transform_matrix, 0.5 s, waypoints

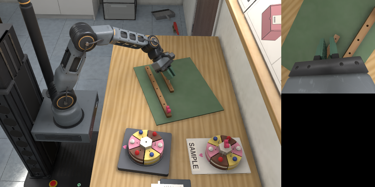R 576 139 82, 59 -39 -71, -56 -83 0, 12. Base. Camera 467 -886 1002, -3 70 -72, 100 4 0
matrix: 0.586 -0.559 0.586 0.576 -0.399 -0.829 -0.391 0.139 0.705 -0.005 -0.709 0.082; gripper: 0.012
base: 0.000 0.000 0.000

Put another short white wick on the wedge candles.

matrix: 0.586 -0.559 0.586 0.577 -0.393 -0.829 -0.398 0.138 0.709 0.003 -0.705 0.055
